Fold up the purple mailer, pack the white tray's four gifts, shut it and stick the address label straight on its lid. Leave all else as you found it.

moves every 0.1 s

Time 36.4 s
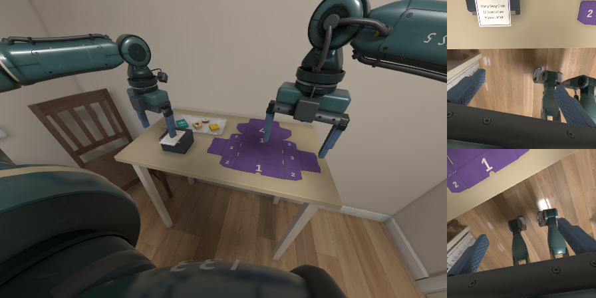C539 R539552318500600500588500452110e592509266 L448563354500600501588501452110e392514304

hold
B504500502
B514501507
B529501514
B542502521
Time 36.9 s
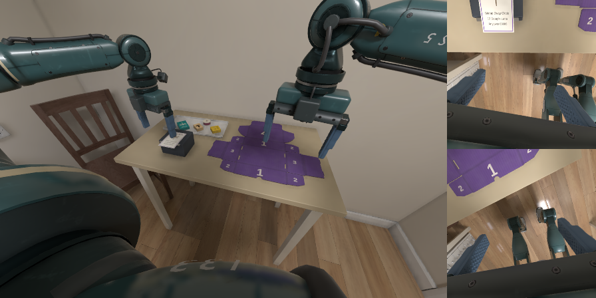C539 R539552318500600500588500452110e592509263 L448563354500600501588501452110e391514303

B553503527
B559504530
B562504531
B561504531
B556503529
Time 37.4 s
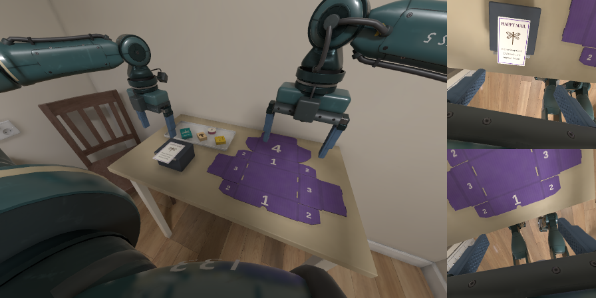C539 R539552317500600500588500452110e591509262 L448563354500600501588501452110e391514302

B548503524
B537502519
B523501512
B509501505
hold
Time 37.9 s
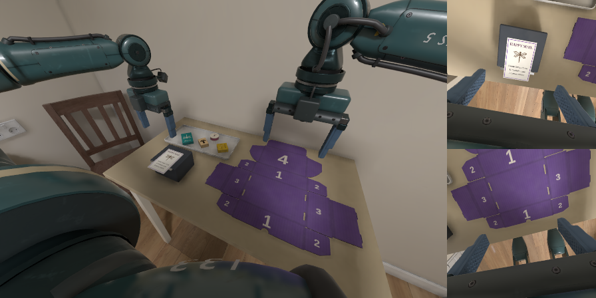C539 R539552318500600500588500452110e592509265 L447563354500600500588501452110e392513304

hold
hold
hold
hold
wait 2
L499501500
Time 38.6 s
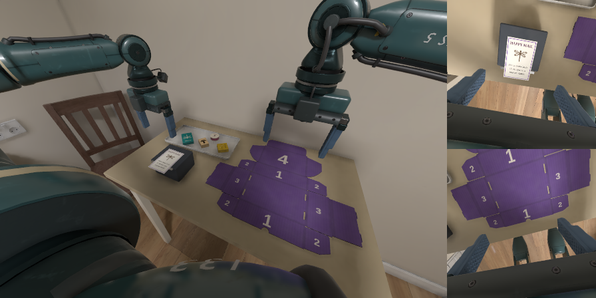C539 R539552318500600500588500452110e592509266 L448563354500600501588501452110e392514304

L498502499500498499500
L497503498499497499500
L496505498499496498500e495506496
L496506497499495498500e494506495
L496508496499495497500e494508495
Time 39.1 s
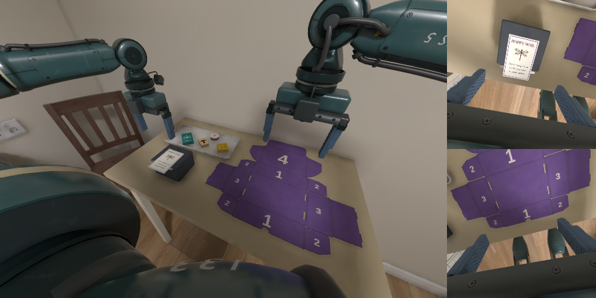C539 R539552318500600500588500452110e592509266 L446565353502600499590498457110e390517303

L497510495498494497500e493512495
L498511495498494496500e493516496
L500513494497494495500e493519497
L503514493497494495500e494520498
L507515492497494495500e496522500
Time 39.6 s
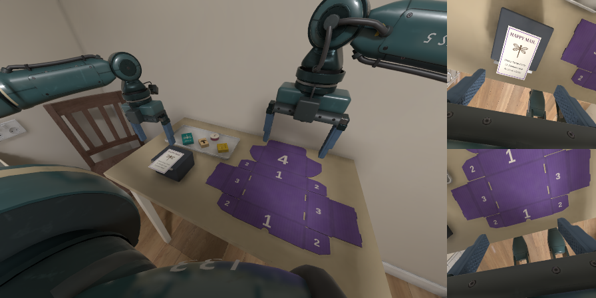C539 R539552318500600500588500452110e592509266 L445572350510599496594489467110e386525301

L511516492496495495500e497521501
L515516491496496495500e500522505
L519516491496497495500e501523507
L524514490496498495500
L527513489496499495500e507523513
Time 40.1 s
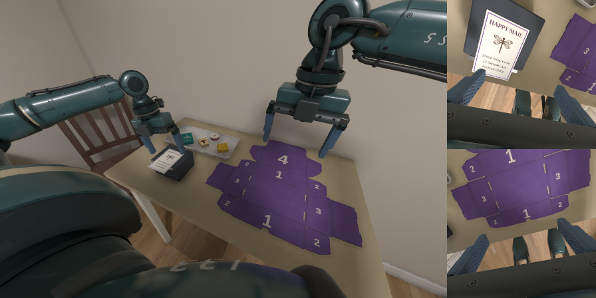C539 R539552318500600500588500452110e592509266 L454580345520597490594478475110e386537303

Re500500500 L530511489496501496500e510520515
L532509489497502497500e512515517
L535506488497503498500e517514521
L535504486498504499500e518511521
L532503486499504500500e520506521
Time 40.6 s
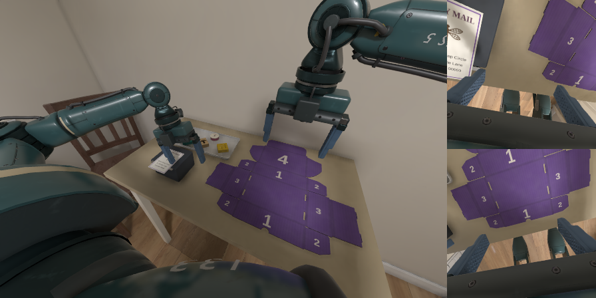C539 R539552318500600500588500452110e592509266 L471584339524596483592472473110e394546313

L530501487501505501500e519500520
L528499487502505502500e521498520
L525499488502505503500e520494519
L522499489503505504500e520490518
L518498490504504505500e519489516
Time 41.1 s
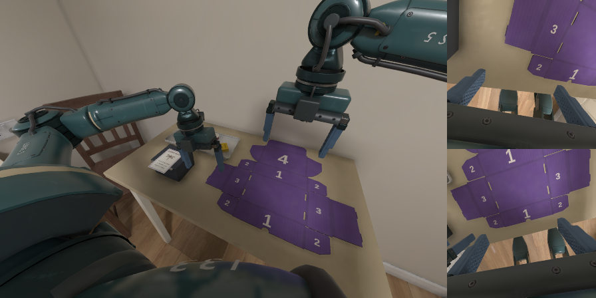C539 R539552318500600500588500452110e592509266 L486584332518597485591478464110e404544323

L515497490504504505500e518488514
L512498492504503505500e518484513
Re500501500 L509498494505503506500e516483510
L506498496505502505500e515485508
L505498497505502505500e512486507
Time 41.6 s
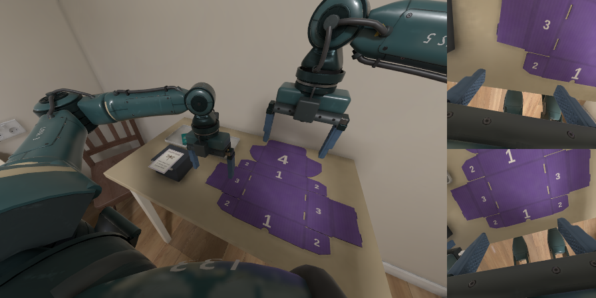C539 R539552318500600500588500452110e592509266 L492583329507600493590491458110e413537329

L503499497504501504500e511487505
L502499498504501504500e507486503
L501499499503501503500
L501498500502501502500
L500499500501500501500
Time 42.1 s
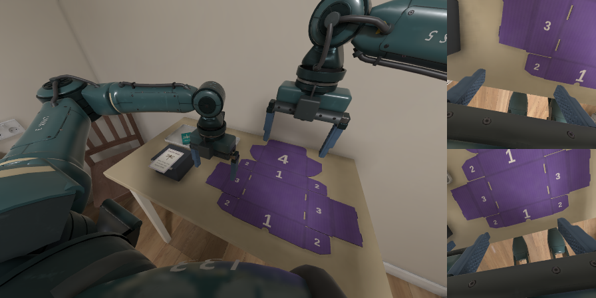C539 R539551318500600500588500452110e592509266 L493582328500600499590499456110e418531331

hold
hold
L500500500
hold
R497500499500501502500
R493501498499503505500e502499499
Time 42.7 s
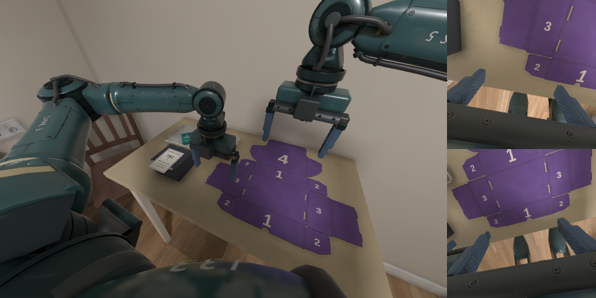C539 R538552317498600500587502451110e592509265 L493582328500600500590500456110e418531331

R489501498499506507500e503498498
R485501497499508510500e504499497
R479500495497510514500e505501497
R475498494496513517500e506501496
R472495494494516519500e507500495
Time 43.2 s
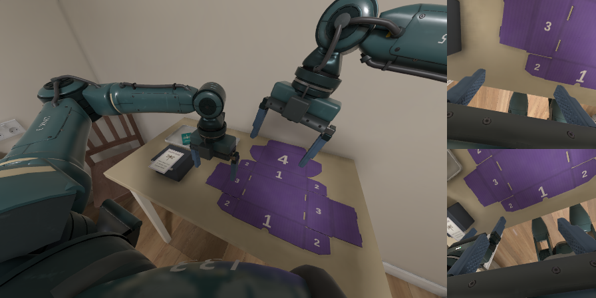C539 R527552315474597498574518435110e594509264 L493582328500600500590500456110e418531331

R469492493492518522500e508500494
R466487494490521524500e509501494
R466481495487524526500e510501493
R466475497483527528500e510501492
R469469501478530530500e511502491
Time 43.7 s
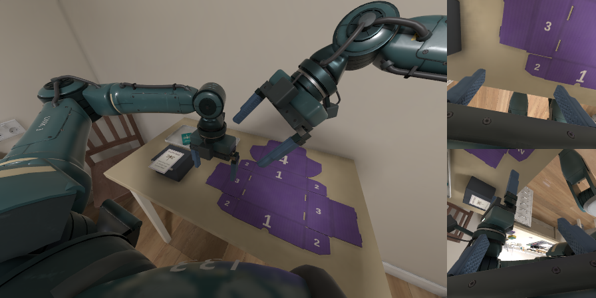C539 R509542313432573498527522406110e599509260 L493582328500600500590500456110e418531331

R473464505474531532500e512502490
R480460512471533533500e512502490
R488458519467534533500e513503489
R498458525462535535500e513504489
R509462532459536536500e513503488
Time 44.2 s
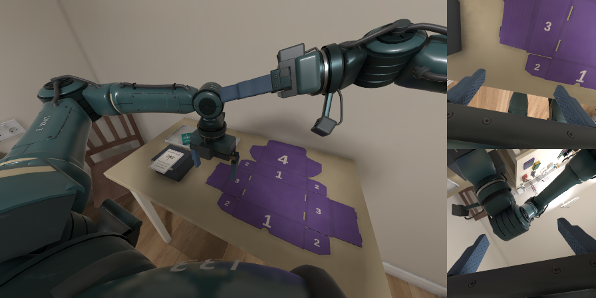C539 R503521322406525522469460414110e605510255 L493582328500600500590500456110e418531331

R520469537456536537500e512503488
R531478541454535538500e512503487
R542490542453536539500e512504487
R551503540453536539500
R557518535452536540500
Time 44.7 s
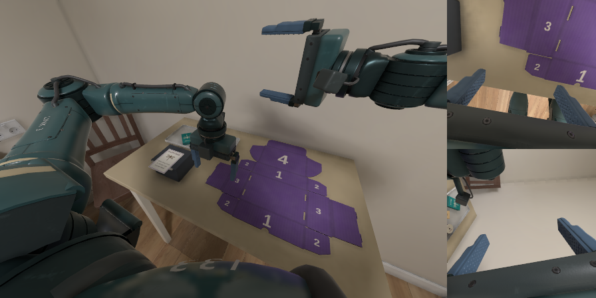C539 R524515343430505571493400499110e611511248 L493582328500600500590500456110e418531331

R561532527453537539500e511504486
R562544516454537538500e511505486
R560554503455537536500e510504486
R557560491457538533500e509503486
R550563478459537530500e508502487
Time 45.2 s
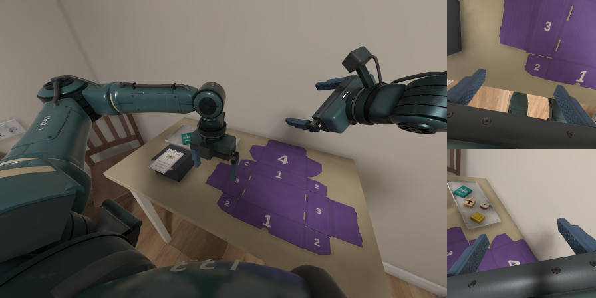C539 R555542346475542587571447546110e617513240 L493582328500600500590500456110e418531331

R544563466460537527500e508503487
R537559457462536523500e506502489
R530554450464534519500e505501489
R524546446467532515500
R518539444469530512500
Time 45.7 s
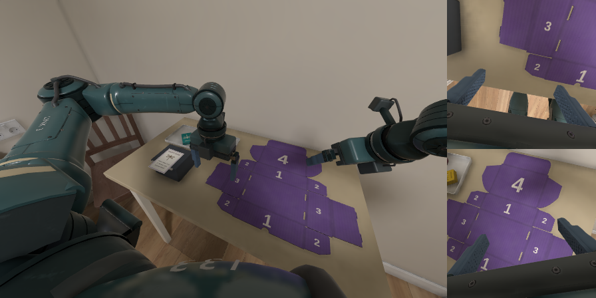C539 R572570320497585553600500504110e620515233 L493582328500600500590500456110e418531331

R513531445471527509500
R509524447474523507500
R506518452477519505500
R505513458480516503500
R503508465483513502500
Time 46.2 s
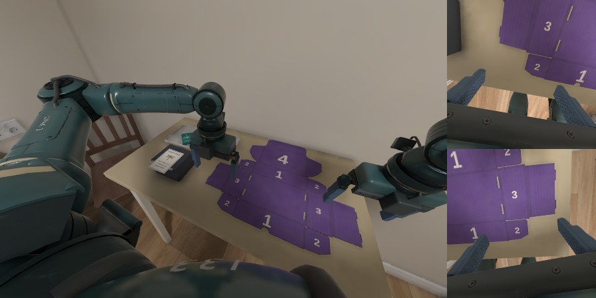C539 R576581294500599512594504465110e622516229 L493582328500600500590500456110e418531331

R502505472487510501500
R501503480491507500500
R501502488494505500500
R500500495
hold
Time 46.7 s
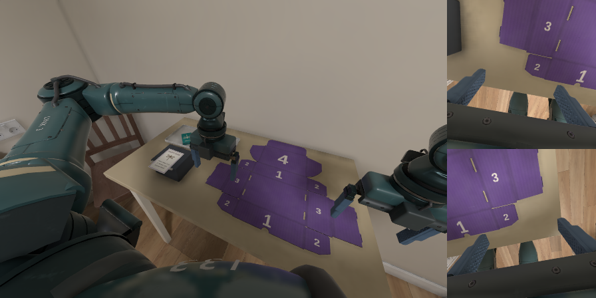C539 R577582286500600500589500455110e623516228 L493582328500600500590500456110e418531331

hold
hold
R500507501500500500460 L500506500500500500460
R500515500500500500460 L500514500500500500460
R501522500500499500460 L499521501500500500460
R501525500500499500460 L499524501500500500460e499505500
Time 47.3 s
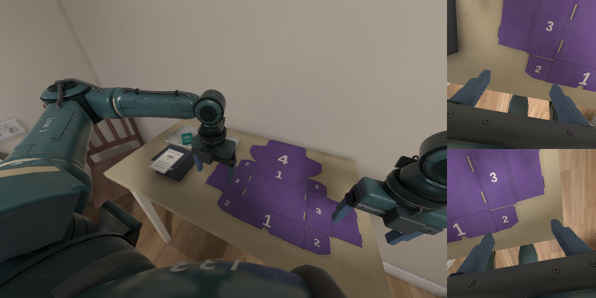C539 R577588286500600500590500456086e623519229 L493588328500600500590500456090e418533331

R500527499500500500460 L499526501500500500460
R500527500500500500460 L500526501501500500460
R501527500500500500460 L500526500500500500460
R501527500500500500460 L499526500500500500460
R501527499501500500460 L499527501500500500460
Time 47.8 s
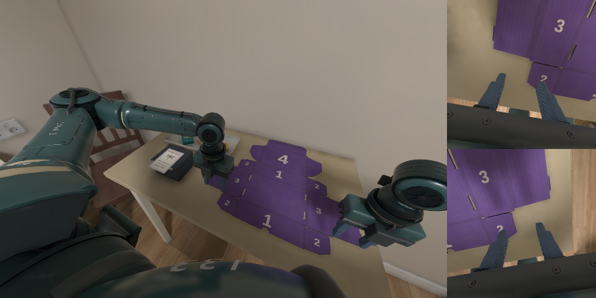C539 R577602286500600500590500456041e624525232 L492601328500600500590500456045e418537332

R501526499501500500460e500509504 L499526501500500500460
R500523500 L500523501500500500464
R499520501 L500519500
R499516500 L501515499
R499512500 L501511500
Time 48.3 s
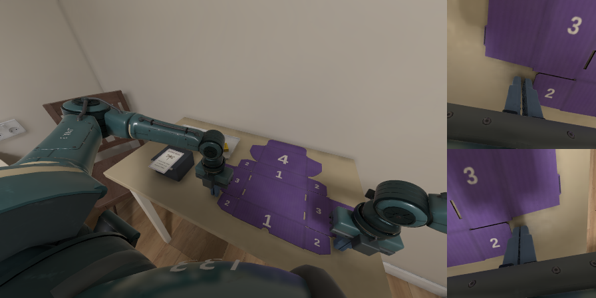C539 R577614286500600500590500456000e624531234 L492613329499600500590500456000e420542332

R500508500 L501508500
R500506501 L500506500
R500507501
R500507501499500501500
hold
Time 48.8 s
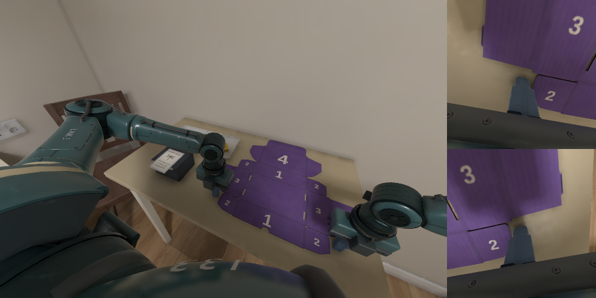C539 R577615287500600500590500456000e624531235 L493614329500600501590501456000e420543333

hold
R498505502 L503505499
R495504503 L505504498
R493503504 L507502496
R492501504 L508500496
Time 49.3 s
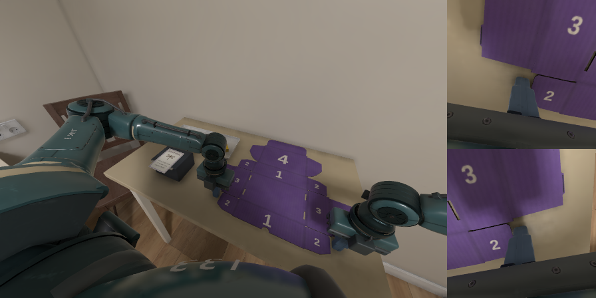C539 R576615287501600499590499456000e623531236 L494614329499600501590501456000e421543333

R494497503 L506496497
R496492502 L503491499
R496485502 L504485498
R494482503e500494499 L505483497e502490501
R492481504502500502500e499489499 L508482496499501497500
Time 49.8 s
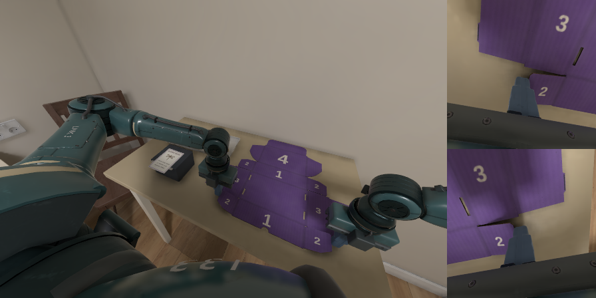C539 R574610288501600499590499456000e623529236 L495609327499600500590501456000e422540334

R489482505503500505500 L511483495498501495500
R483484509504499508500 L517485492496500492500
R477488512505499510500 L524488488495500490500
R472496514506500512500 L529495486494500488500
R472503514505500511500 L528502487495500489500
